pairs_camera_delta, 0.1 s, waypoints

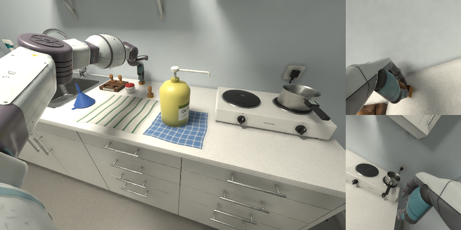R 515 -37 249, 7 71 70, 40 -67 63, 39, tips 21 28 153, 30 88 155, 6 88 154. L -236 -272 1011, 0 76 65, 2 65 -76, 8, tips 22 -44 153, 30 -73 154, 6 -72 154. Base. Head 34 36. Camera 1332, 0 -81 -59

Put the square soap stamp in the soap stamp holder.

R: position x=+0 y=+0 z=+1 rotation rx=-0.1 ry=-0.1 rz=+0.2 grip=+1 thumb thumb_x=+0 thumb_y=+0 thumb_z=+0 index index_x=+0 index_y=+0 index_z=+0 middle middle_x=+0 middle_y=+1 middle_z=+0 | L: position x=+0 y=-6 z=-4 grip=-8 thumb thumb_x=+0 thumb_y=-5 thumb_z=-1 index index_x=+0 index_y=+5 index_z=-1 middle middle_x=+0 middle_y=+5 middle_z=-2
